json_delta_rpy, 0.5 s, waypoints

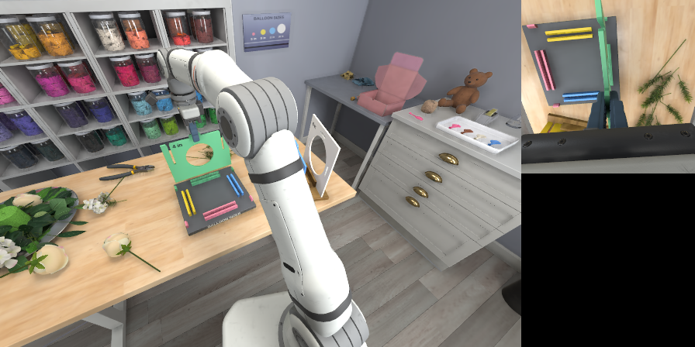R 599 265 218, -1 -1 -100, 94 33 -1, 5. Camera 6 137 580, 72 -12 -69, -16 -99 0

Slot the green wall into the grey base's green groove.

{"arm": {"position": {"x": -0.7, "y": -0.2, "z": -9.2}, "rotation": {"roll": 0.1, "pitch": -0.1, "yaw": -0.2}, "grip": 0.00}}
